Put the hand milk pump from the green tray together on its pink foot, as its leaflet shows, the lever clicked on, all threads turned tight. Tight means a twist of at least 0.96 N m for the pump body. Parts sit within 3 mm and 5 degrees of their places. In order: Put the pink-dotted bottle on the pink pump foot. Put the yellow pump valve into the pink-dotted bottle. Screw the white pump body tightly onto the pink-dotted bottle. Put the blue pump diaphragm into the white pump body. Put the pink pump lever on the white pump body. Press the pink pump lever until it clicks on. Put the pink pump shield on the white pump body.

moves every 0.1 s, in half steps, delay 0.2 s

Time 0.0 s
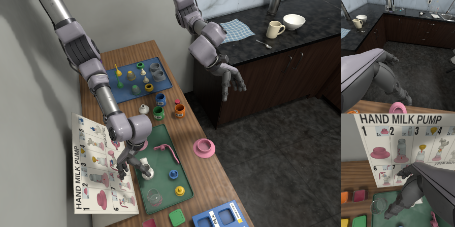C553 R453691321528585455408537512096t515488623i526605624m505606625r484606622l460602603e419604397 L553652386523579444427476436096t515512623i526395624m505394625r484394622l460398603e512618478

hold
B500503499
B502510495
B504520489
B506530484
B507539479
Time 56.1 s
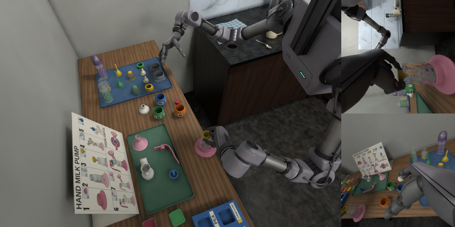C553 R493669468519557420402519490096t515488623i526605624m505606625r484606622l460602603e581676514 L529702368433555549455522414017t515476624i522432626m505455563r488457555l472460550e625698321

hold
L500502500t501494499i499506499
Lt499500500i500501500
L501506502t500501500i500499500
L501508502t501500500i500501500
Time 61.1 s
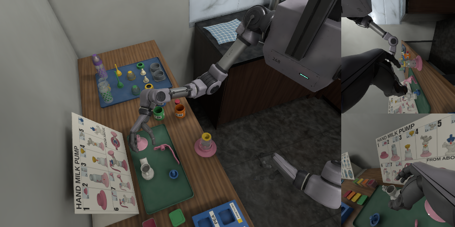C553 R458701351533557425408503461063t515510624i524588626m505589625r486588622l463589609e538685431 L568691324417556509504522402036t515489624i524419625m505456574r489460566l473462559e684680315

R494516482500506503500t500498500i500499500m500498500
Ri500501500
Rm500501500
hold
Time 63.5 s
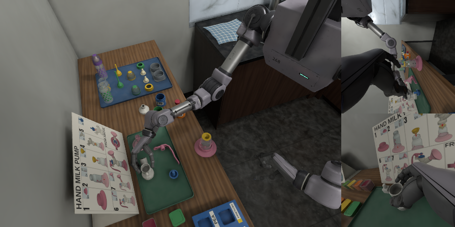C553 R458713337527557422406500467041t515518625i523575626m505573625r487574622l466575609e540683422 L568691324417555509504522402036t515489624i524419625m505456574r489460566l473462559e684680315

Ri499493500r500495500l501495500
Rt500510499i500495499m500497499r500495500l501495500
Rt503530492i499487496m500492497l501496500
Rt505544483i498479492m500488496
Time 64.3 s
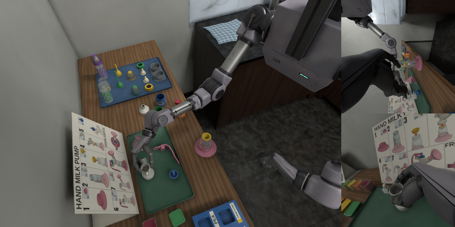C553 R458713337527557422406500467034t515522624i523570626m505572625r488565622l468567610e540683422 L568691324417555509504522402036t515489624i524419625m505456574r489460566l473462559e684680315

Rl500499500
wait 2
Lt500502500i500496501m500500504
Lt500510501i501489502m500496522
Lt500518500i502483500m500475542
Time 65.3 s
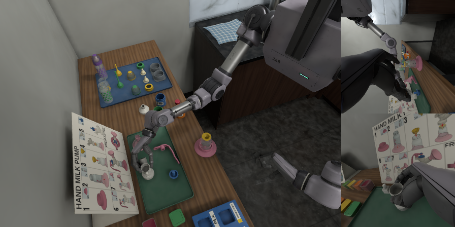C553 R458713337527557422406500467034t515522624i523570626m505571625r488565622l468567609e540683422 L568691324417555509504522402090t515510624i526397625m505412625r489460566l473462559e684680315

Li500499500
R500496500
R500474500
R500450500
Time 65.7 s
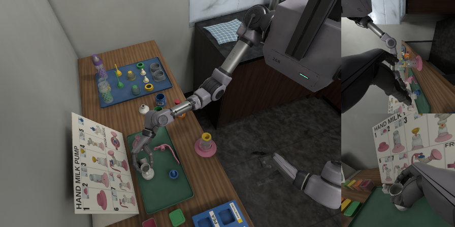C553 R458713337527557422406500467034t515522624i523570626m505571625r488565622l468567609e540683422 L568691324417555509504522402096t515512623i526394624m505394625r489460566l473462559e684680315

R499448498
R499458498t504535487i498479493l500498500
R500476500t504537486i498478492m500487496l500498500
R502492499l500498500
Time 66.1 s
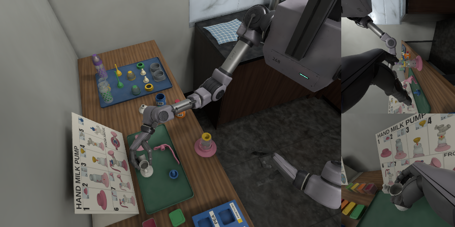C553 R458703337527557422406500467034t515522624i523570626m505571625r488565622l468567609e541683421 L568691324417555509504522402096t515512623i526394624m505394625r489460566l473462559e684680315

Rl500497500
R500500500
B499500500
B492497500
B478491500
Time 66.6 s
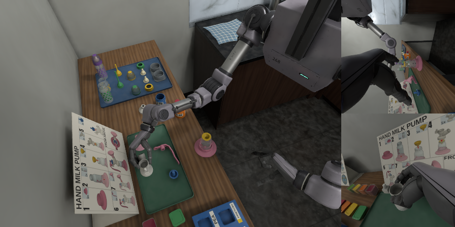C553 R458702337527557422406500467034t515522624i523570625m505571625r488565622l468566610e541683421 L568691324417555509504522402096t515512623i526394624m505394625r489460566l473462559e684680315

B464485500
B454480500
B452479500
B455481501
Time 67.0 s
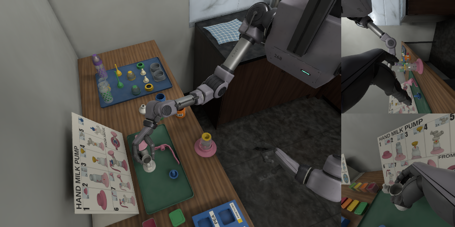C553 R465702347527557422406500467034t515522624i523570625m505571625r488565622l468566610e549683434 L575691335417556509504522402096t515512623i526394624m505394625r489460566l473462559e692680327

B464485501
B477491500
hold
hold
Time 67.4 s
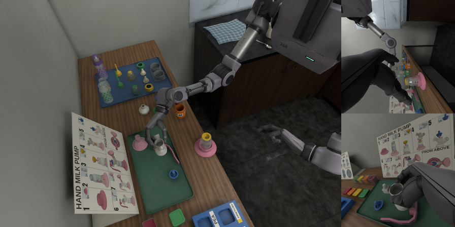C553 R476703364527557423406500467034t515522624i523570625m505571625r488565622l468566610e558683448 L586692352417556509504522402096t515512623i526394624m505394625r489460566l473462559e702680342

hold
hold
hold
hold
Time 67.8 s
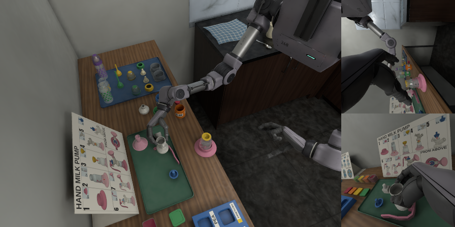C553 R476702364527557422406500467034t515522624i523570625m505571625r488565622l468566610e558683448 L586691351417555509504521402096t515512623i526394624m505394625r489460566l473462559e702680342

R499498498
Rt505537486i498478493r500498499l499497499
hold
hold
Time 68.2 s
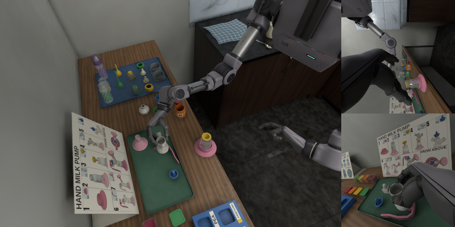C553 R476702364527557422406500467034t515522624i523570625m505571625r488565622l468566610e558683448 L586691352417555509504522402096t515512623i526394624m505394625r489460566l473462559e702680342

R522478498500480500500l499499500 Lt500498501i500502501m500503501
R543456497500462500500 Lt500495501i499506501m500507500
R553450499501452502500t504539485i498477493l499499500 Lt500492501i499509501m500510500
R561456500501446502500t504543481i498474491m500485495l499498500 Lt500490501i499510500m500510500
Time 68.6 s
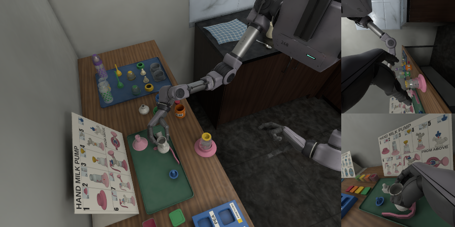C553 R480699364535557426409500458034t516522624i523570625m505571625r488564621l468566609e556682449 L586691352417556509504522402096t515511623i526396625m505395625r489460566l473462559e702680342

R570460501501444502500t504545480i498473490l499498500 Lt500489501i499509500m500510500
R572464501500444500500r501493498l499497500 Lt500492500i500504500m500505500
R575470502500442500500t505544480l499497500 Li500504500m500505500
R575474502501442502500l499497499 Lt500498498i500503500
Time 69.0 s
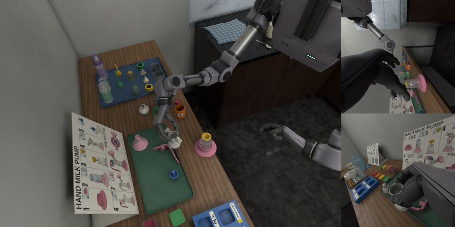C553 R495690365559558444432499427034t515522624i523570626m505571625r488565621l468566609e552677448 L586691352417555509504522402074t515498627i525408625m505409625r489460566l473462559e702680342

R578478502501444502500r500495498l499497499 Lt500501500i500504500m500504500r500500499
R582484504500444500500l499497500 Lt500499500i500501500m500501500r500501500
R581490505500448500500l499498500 Lr500501500
R573498506500452500500r500495498l499498500 Lm500499500r500500501
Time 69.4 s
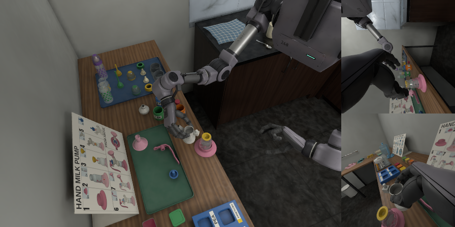C553 R512685366576559473468499405034t516522624i523570625m505571625r488563621l468565609e550673443 L586691352417555509504522402068t515496625i524412625m505413625r489460566l473462559e702680342

R559502504500464500500l499497500 Lr500499500
R538504503500476500500l499497500
R521504504l499497500 L496500498
Rt504544480l499498500 L489500496503496498500
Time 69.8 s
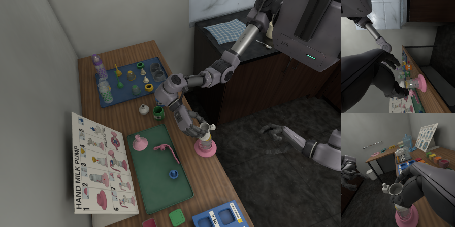C553 R526684368581559497497499400034t516522624i523570625m505571625r488563621l468565609e553671438 L586691352417556509504522402068t515495624i524412625m505412625r489460566l473462559e702680342

Rl499499500 L471502489508488491500
Rl499499499 L452504482514482486500
Rl499498499 L436506480522474480500
Rl499497499 L428508483530468474500
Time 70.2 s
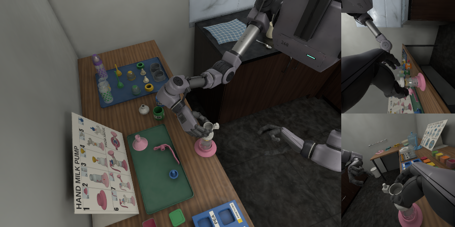C553 R528685369581559500501499400034t516522624i523570625m505571625r488563621l468565610e553672438 L582692350419559507511526404068t515495624i524412625m505412625r489460566l473462559e693687347

Rl499498500 L429510487536466472500
Rl499498500 L431510490538468470500
Rl499498500 L437510494539472472500
Rl499498500 L439512497541474471500
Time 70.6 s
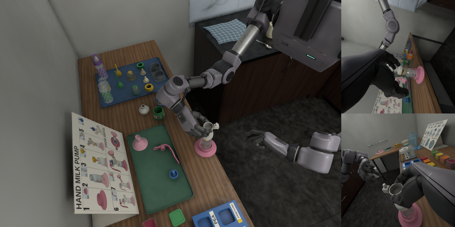C553 R528685369581559500501499400034t516522624i523570625m505571625r488563621l468565609e553671438 L567694346431572506538543418068t515495624i524412625m505412625r489460566l473462559e670698359

Rl499498500 L442514500543476471500
Rl499498500 L444514501545480470500
Rl499497500 L446514502546484468500
Rl499497500 L446516502546486468500
